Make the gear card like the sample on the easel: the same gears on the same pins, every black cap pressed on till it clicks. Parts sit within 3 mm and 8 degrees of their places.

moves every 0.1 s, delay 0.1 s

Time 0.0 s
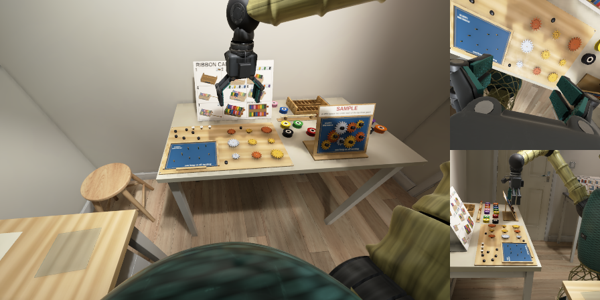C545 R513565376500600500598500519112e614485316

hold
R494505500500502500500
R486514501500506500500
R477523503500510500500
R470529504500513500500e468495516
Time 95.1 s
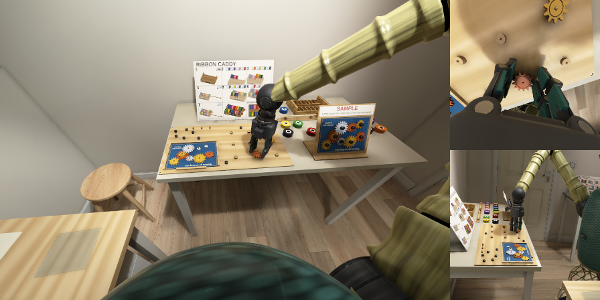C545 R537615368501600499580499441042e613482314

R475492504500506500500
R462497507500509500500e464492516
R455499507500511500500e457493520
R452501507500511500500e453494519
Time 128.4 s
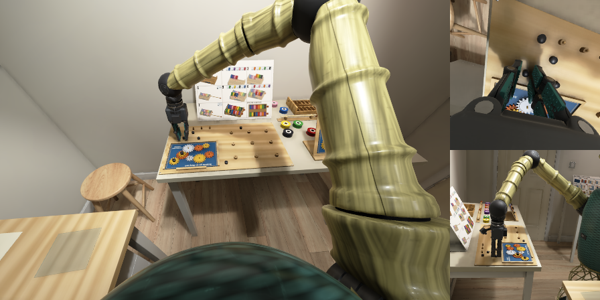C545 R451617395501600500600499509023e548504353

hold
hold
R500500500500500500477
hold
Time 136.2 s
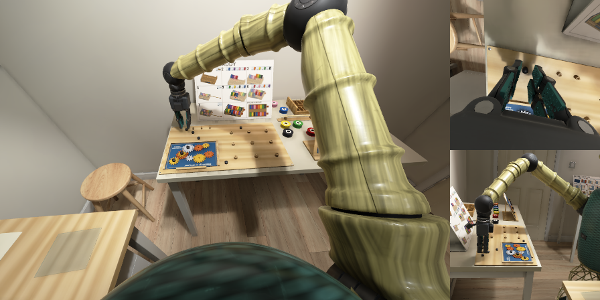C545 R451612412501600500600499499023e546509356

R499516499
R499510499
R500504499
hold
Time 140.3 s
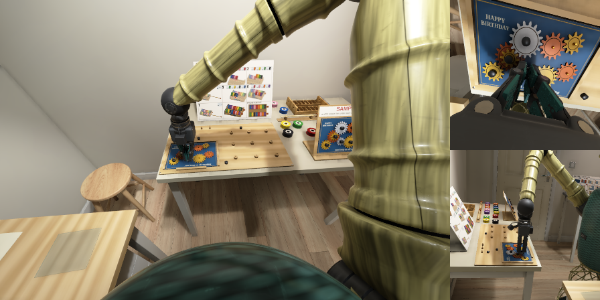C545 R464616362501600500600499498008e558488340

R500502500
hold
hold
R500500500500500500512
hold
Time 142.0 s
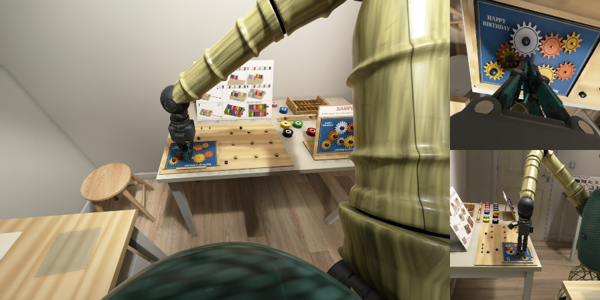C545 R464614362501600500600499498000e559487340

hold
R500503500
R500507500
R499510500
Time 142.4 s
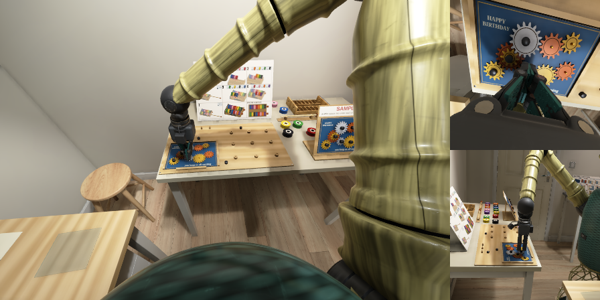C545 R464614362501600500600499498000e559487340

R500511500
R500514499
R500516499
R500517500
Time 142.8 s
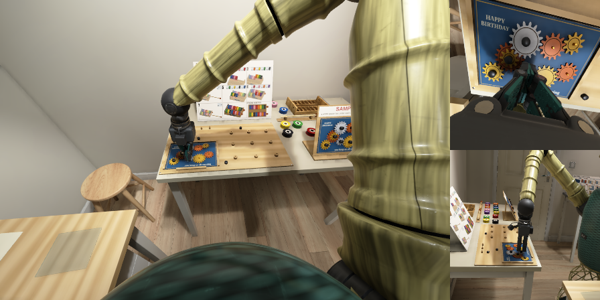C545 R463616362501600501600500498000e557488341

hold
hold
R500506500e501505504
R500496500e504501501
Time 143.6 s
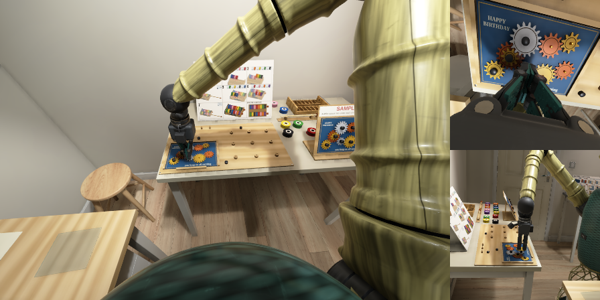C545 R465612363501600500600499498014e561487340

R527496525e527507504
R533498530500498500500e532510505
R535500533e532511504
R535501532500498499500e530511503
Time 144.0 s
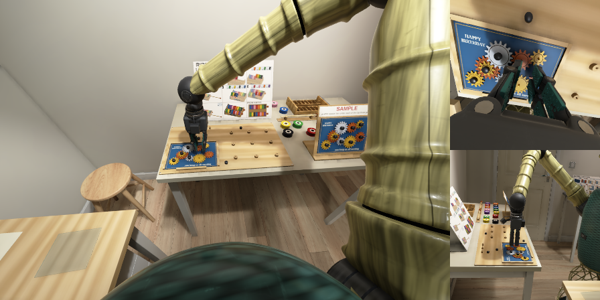C545 R478611376500600500600500501023e574491341

R535500532e528511503
R534499533501498500500e528510502
R534500532e526511501
R534500532500498500500e524512501
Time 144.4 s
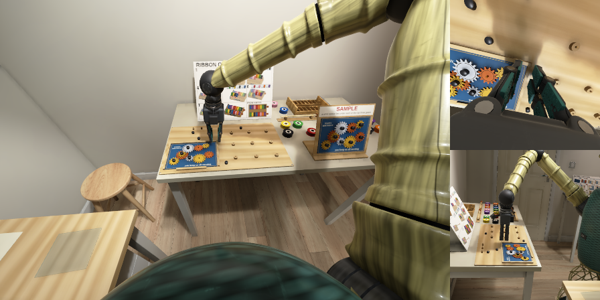C545 R492612388501600500600499504023e584495342

R535500532500498499500e523512501
R535500533e522512501
R534500532501498499500e521512501
R533500531e519512501
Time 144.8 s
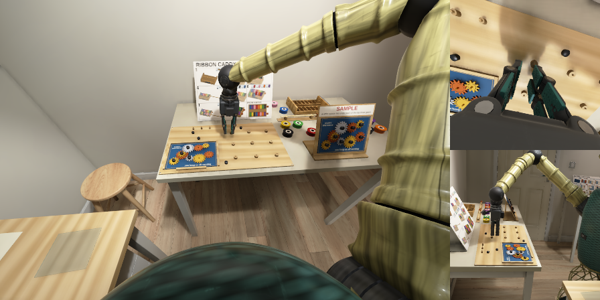C545 R507611403501600499600499506023e595500343

R530500528500499500500
R525500524500499500500
R518501517
R511501510501499499500
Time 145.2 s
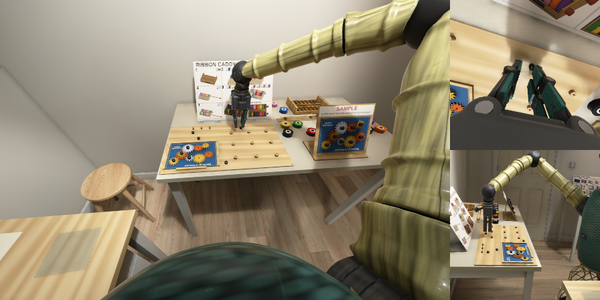C545 R520612414501600499600499508023e602506343

R505500505
R501500501
R500500500500500500500
hold
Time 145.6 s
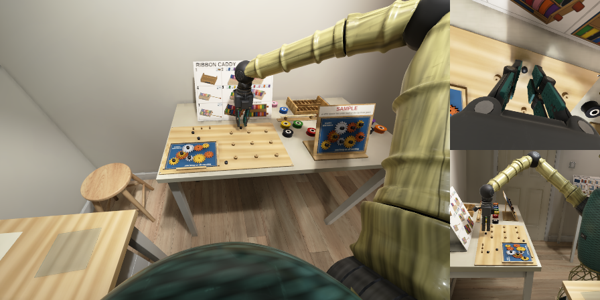C545 R522612416501600500600499509023e603506344

hold
hold
R499508499
R499515499
R499515499e500508505
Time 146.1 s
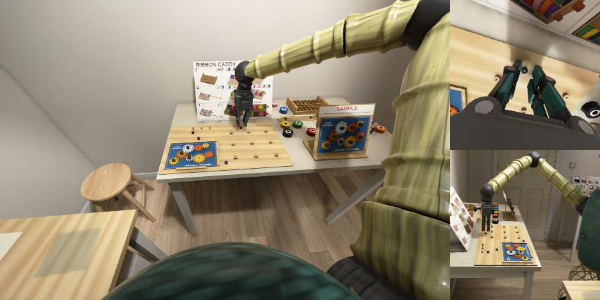C545 R522613416501600500600499509023e603507344

R500511500
hold
R499501500
R499499499500500500477
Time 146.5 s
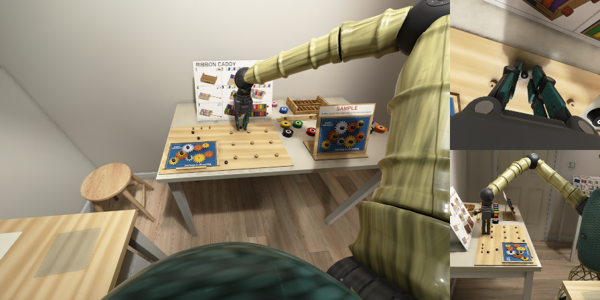C545 R522618416501600500600499509023e603509345

hold
hold
hold
hold
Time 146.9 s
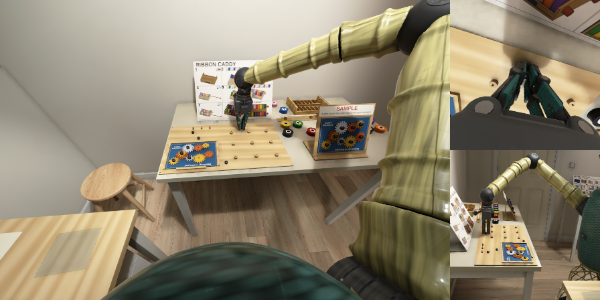C545 R522618416501600500600499509008e603509345

hold
R500490500
R498480499
R489480492
R479487484e492491497
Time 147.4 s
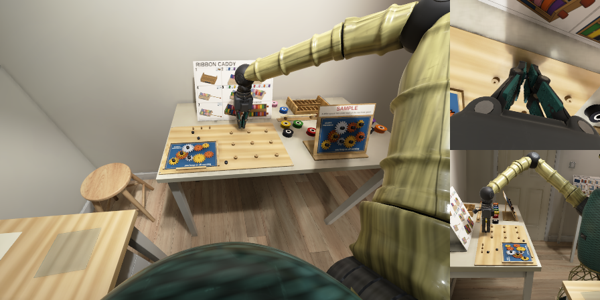C545 R522614416501600500600499509008e603507344

R469494477e486490500
R463498471e480489501
R460500469e477488501
R460500469e476489501
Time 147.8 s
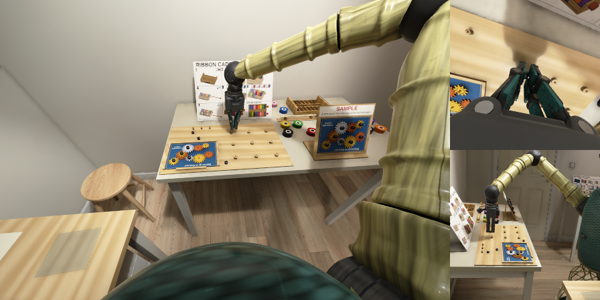C545 R509610406501600500600499509008e597502343

R461499469e475489501
R461500470e474490501
R460500469e473491501
R461499470e472491501
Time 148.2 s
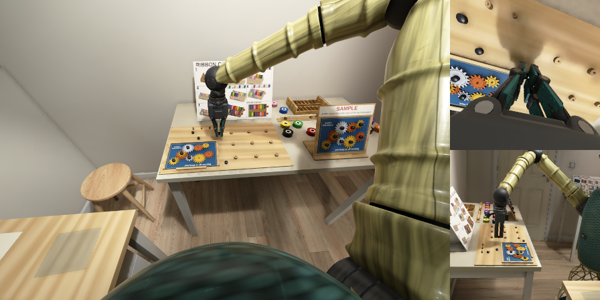C545 R492611393502600500600498509008e585497344

R465499473e474492500
R470500476
R477502481
R483503486
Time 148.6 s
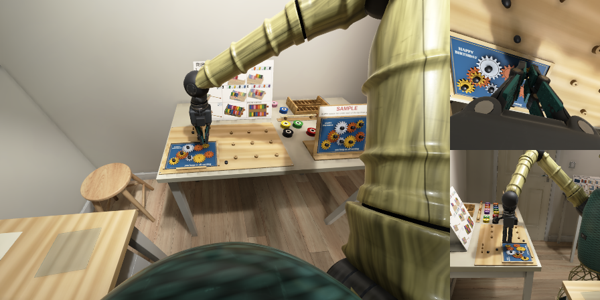C545 R477610381502600500600498509008e573493344

R489504491
R494503495
R497501498
hold
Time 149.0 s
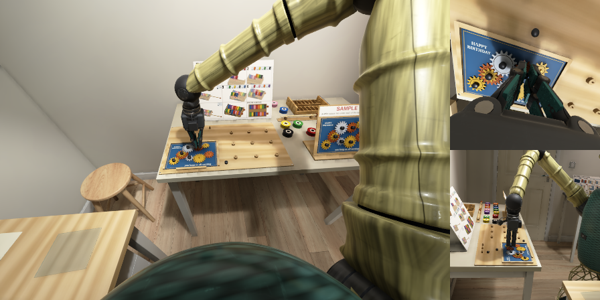C545 R471612376501600500600499509008e567492343

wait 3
R500500500
hold
R501500500
hold
R500500500
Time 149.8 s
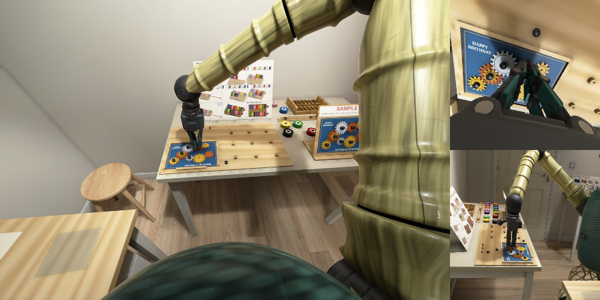C545 R471612376501600500600499509008e567492343

hold
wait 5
R500502500
R500505501
R500506501e501505504
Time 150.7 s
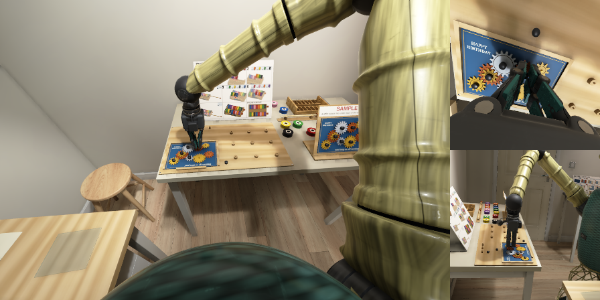C545 R471613377501600500600499509008e567492344

R499505500
R500504499
R500503499
R500502500
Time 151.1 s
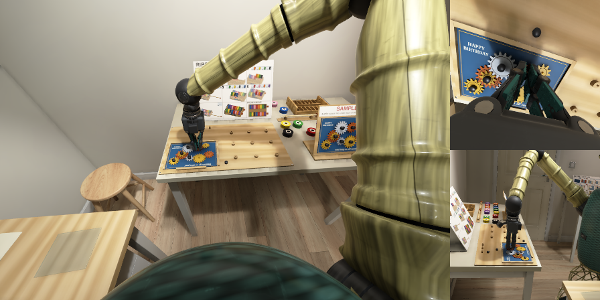C545 R471615377501600500600499509008e567493345

hold
hold
R500501500500500500512
hold
hold
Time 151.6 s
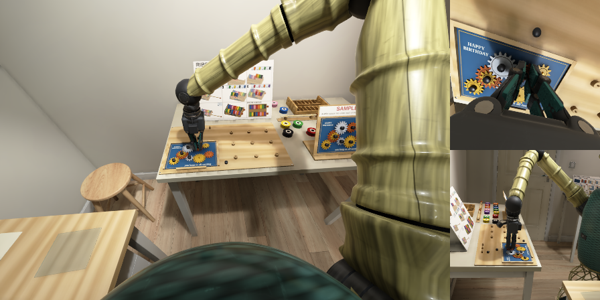C545 R471615377501600500600499509020e567494345

hold
R500497500
R500493500
R499492500
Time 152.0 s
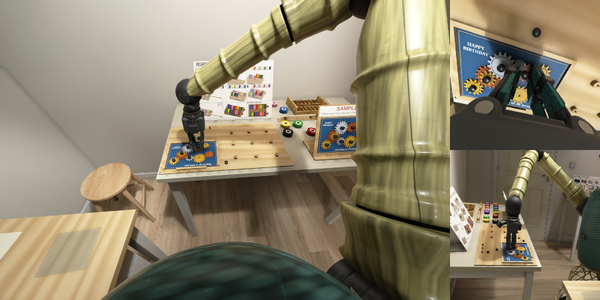C545 R471614377501600500600499509020e567493344

hold
R500499500
R500500500500500500480
hold
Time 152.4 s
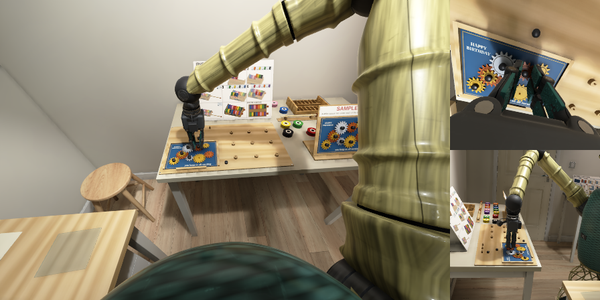C545 R471613377501600500600499509020e567493344

hold
hold
hold
R500503499
R500507499
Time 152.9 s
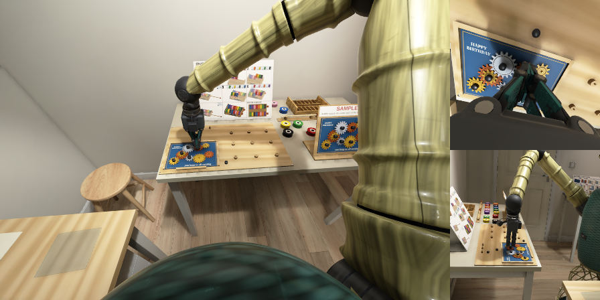C545 R471613377501600500600499509000e567493344

R500510500
R500511500
R500514500
R500516500e498509507
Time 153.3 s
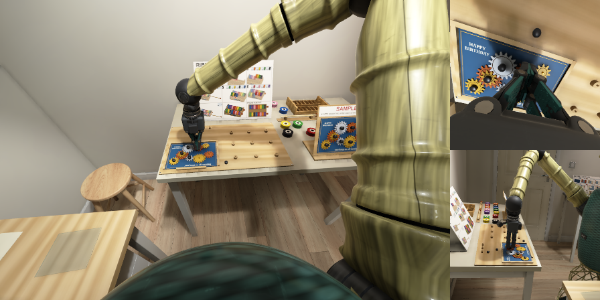C545 R471615377501600500600499509000e566493345

R500517500e498509508
Re497507506
hold
hold
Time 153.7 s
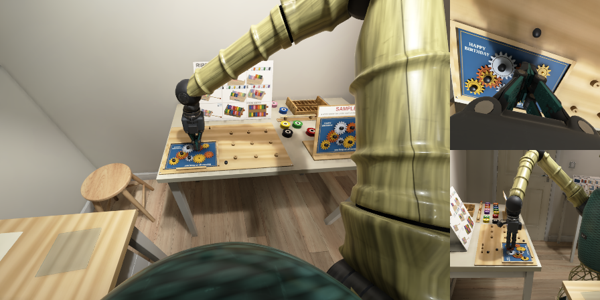C545 R471615377501600501600499509000e567494346

R501506500
R500497501499500500517
R497492509
R493490519
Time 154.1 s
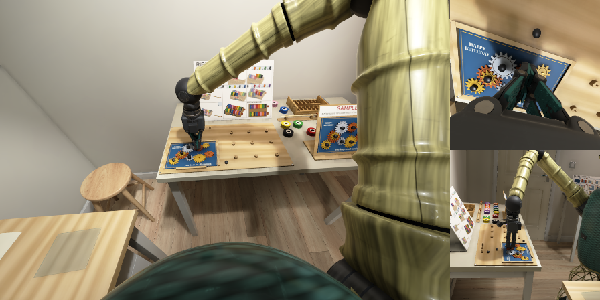C545 R471613377501600500600499509000e567493344

R489495529e492511511
R487499535e488516514
R487501537e485516514
R487500536e485515513
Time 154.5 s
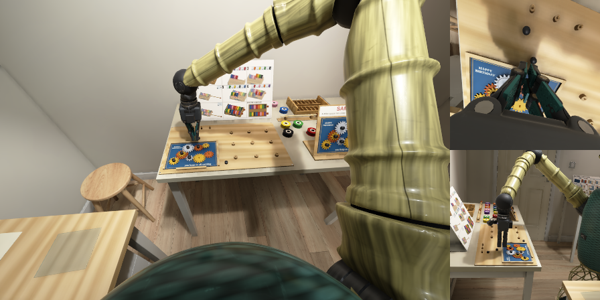C545 R466611390501600499600499509016e564497348

R488500532e486513511
R490501527e488512509
R493501519e491509506
R495501512e494506504
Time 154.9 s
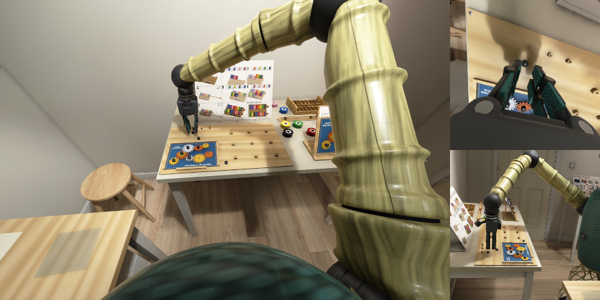C545 R461612404501600499600499509023e558504353

R498501506
hold
R500500500
hold
hold
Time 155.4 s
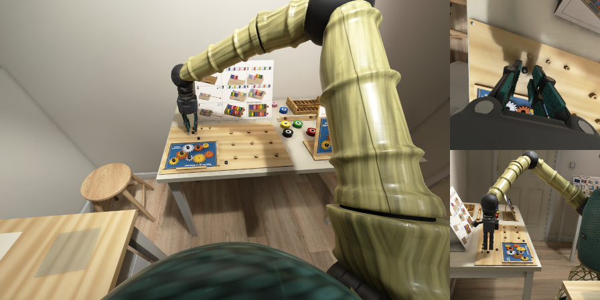C545 R461612406501600500600499509023e556505354

hold
R499508500
R499515500
R499515499
R500510499
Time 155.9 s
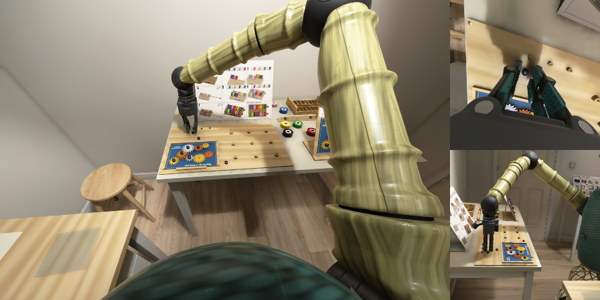C545 R460615406501600500600499509023e555507355

R500505499
hold
R500500500
R500499500500500500477
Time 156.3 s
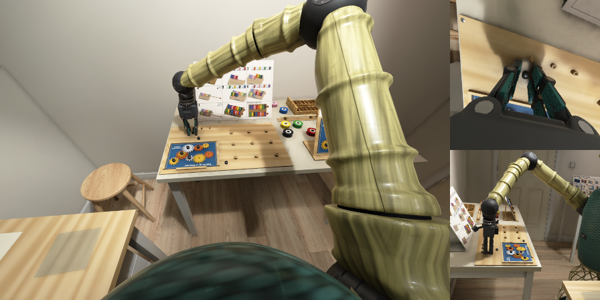C545 R460618406501600500600499509023e555508356

hold
R500500500
hold
hold
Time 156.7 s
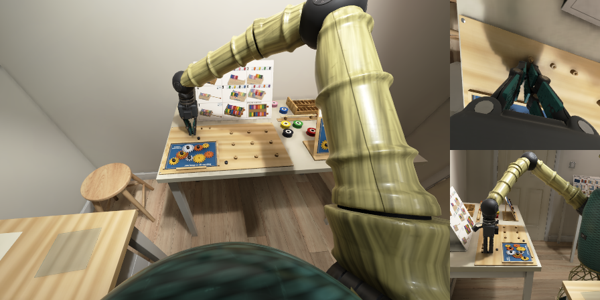C545 R460618406501600500600499509008e555507356

hold
R500490500
R501480498e505493495
R503480489e509490493
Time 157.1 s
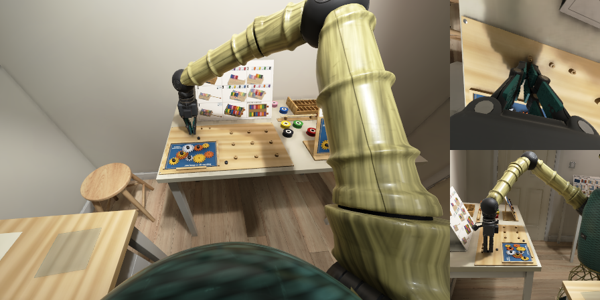C545 R461615406501600500600499509008e555507355

R506487478e511487491
R509493468e513483488
R511497461e514483487
R512500459e513484487
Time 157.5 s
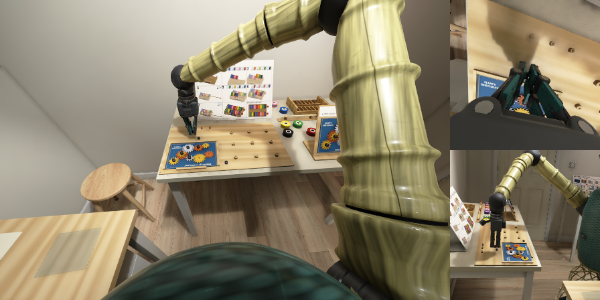C545 R464610393501600500600499509008e562498349

R512500459e513485487
R512500459e512485487
R512500459e511485486
R510500463e509487488
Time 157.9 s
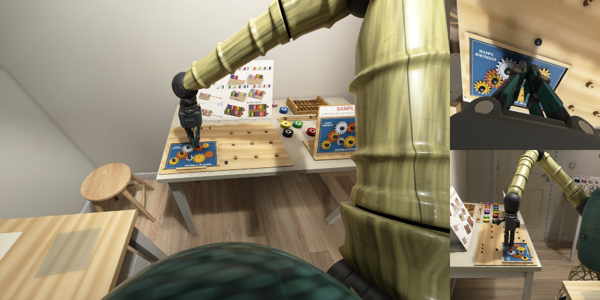C545 R469611377501600500600499509008e566493345

R509500468e507490490
R507503475e505493493
R505506481e502497496
R503506489
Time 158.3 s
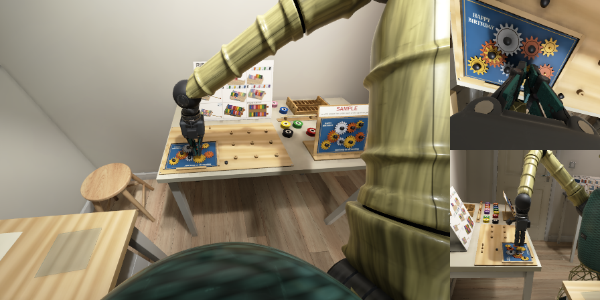C545 R473612364501600500600499509008e569488340

R502504494
R501501497
hold
hold
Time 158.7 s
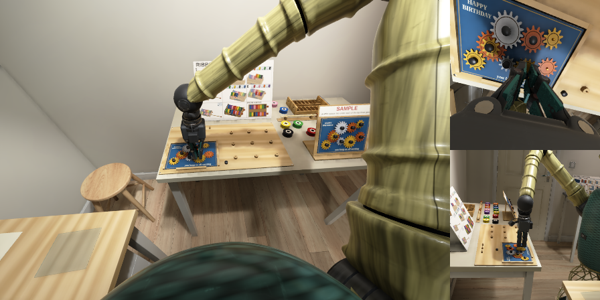C545 R474613361501600500600499509008e569487339

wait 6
R500503500
R500506500
R500507500
R500505500
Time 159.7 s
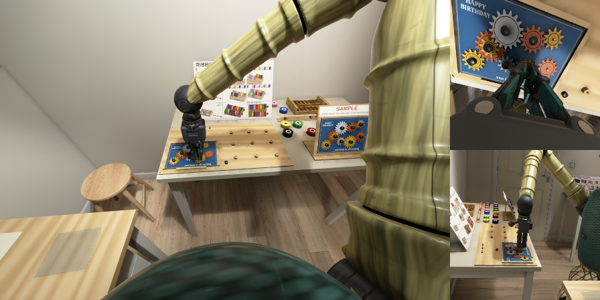C545 R474615362501600500600499509008e568488340

R500504499
R500503499
R500502500
hold
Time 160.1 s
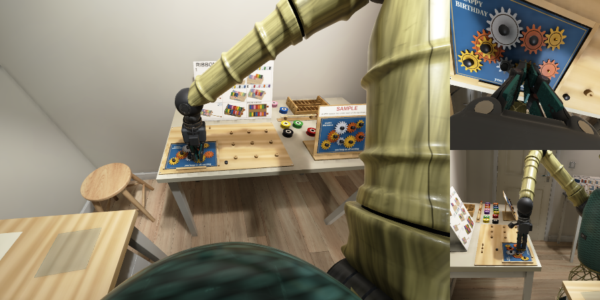C545 R474616362501600500600499509008e568488340

hold
R500501500500500499512
hold
R500501500500500500500
hold
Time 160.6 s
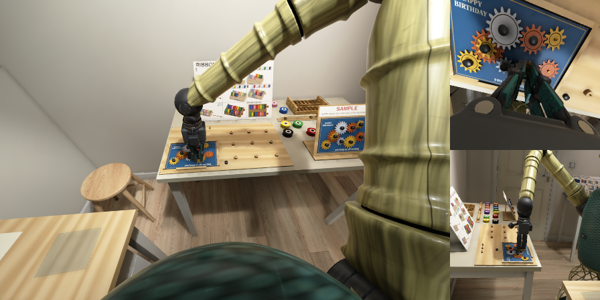C545 R474616362501600500600499509020e567488340

R500497499
R500493499
R500492500
hold
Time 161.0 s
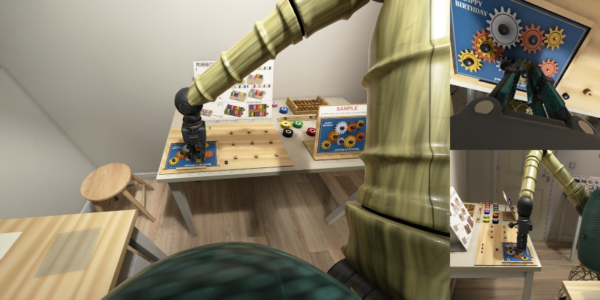C545 R474615361501600500600499509020e568487339

R499498500
R499499500500500500480e502502502
hold
hold
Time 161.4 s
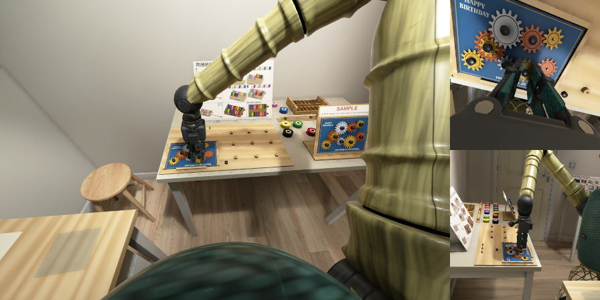C545 R474614362501600500600499509017e569487339

hold
R500501500
R500504500
R500507500
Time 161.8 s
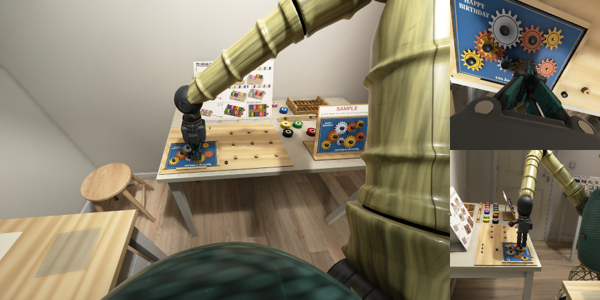C545 R474614362501600500600499509000e569488340

R499509499
R500512499
R500515499
R500517499
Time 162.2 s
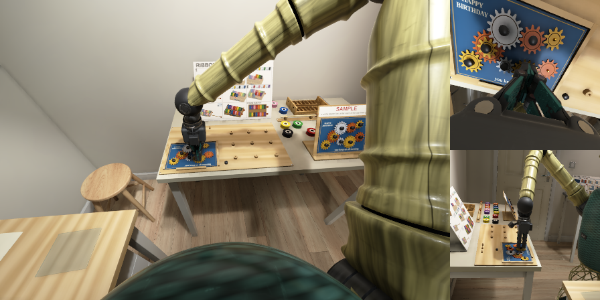C545 R474616362501600500600499509000e567488340

hold
hold
R500506499e501505504
R500497499e505502500
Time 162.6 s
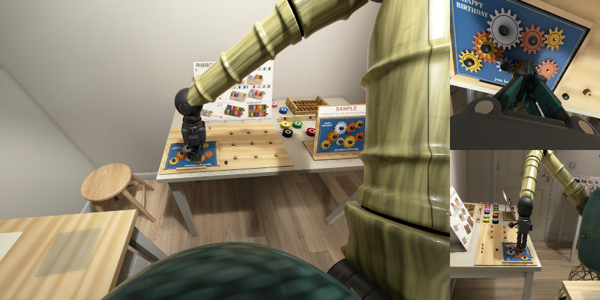C545 R474616362501600500600499509000e567488340

R500493499
R499491501500500500523
R498492512500499500500
R497494525500497500500
